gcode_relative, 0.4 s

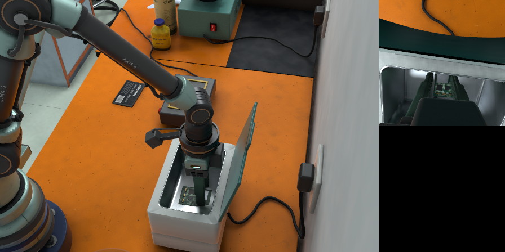R 324 156 832, 1 0 -100, 5 -100 0, 32. Camera 462 -348 1567, -20 66 -72, 97 24 -5

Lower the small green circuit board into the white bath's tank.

G91 G1 X-0.6 Y0.6 Z61.0 A0.0 B0.0 C0.0 S72.3
